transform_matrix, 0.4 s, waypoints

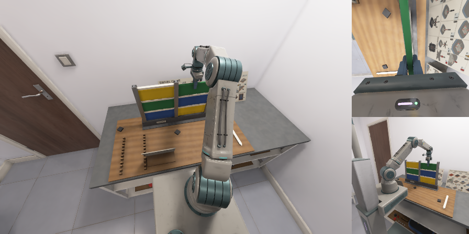R 672 -137 364, 0 0 -100, 100 1 0, 12. Base. Head -11 49. Camera 0 135 855, 64 -13 -76, -20 -98 0
matrix: -0.006 1.000 -0.001 0.672 1.000 0.006 0.003 -0.137 0.003 -0.001 -1.000 0.364; gripper: 0.012
base: 0.000 0.000 0.000
head: -0.199 0.859

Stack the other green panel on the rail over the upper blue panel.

matrix: -0.006 1.000 -0.008 0.672 1.000 0.006 0.004 -0.137 0.004 -0.008 -1.000 0.362; gripper: 0.028
head: -0.197 0.859
